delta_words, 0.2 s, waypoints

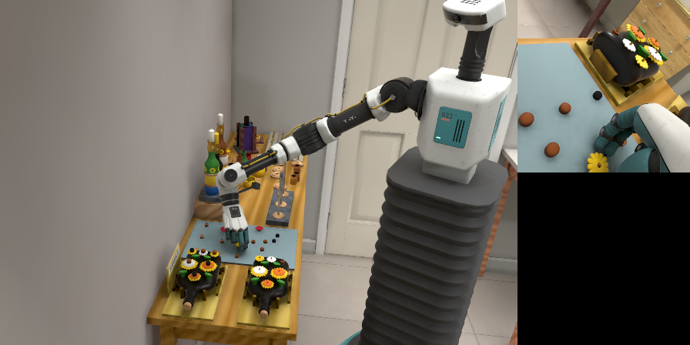R -31 962 1378, 0 100 0, 34 0 -94, 37, tips 15 21 124, 24 73 125, 7 73 125, -10 40 66, -22 39 60. Base. Camera 977, 2 45 89, 100 -4 0

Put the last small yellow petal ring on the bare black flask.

R right 0 close 6t500505500i500495500m500495500r500500500l500500500 B500500500
